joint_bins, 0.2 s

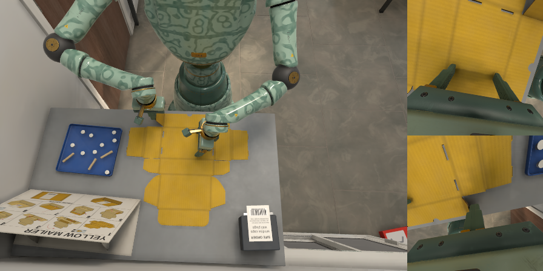R joints 70 42 -93 115 92 -96 104, 374 -167 58, 1 -1 -100, 3 -100 1, 0. L joints 51 17 -67 83 84 -89 -7, 460 16 17, 1 -31 -95, -100 -3 0, 86. Torso joints 361. Base. Camera 833 68 1029, -37 -3 -93, -6 100 -1

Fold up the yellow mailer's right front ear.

128 109 125 121 128 125 141 0 128 128 128 128 128 128 129 202 128 128 128 128
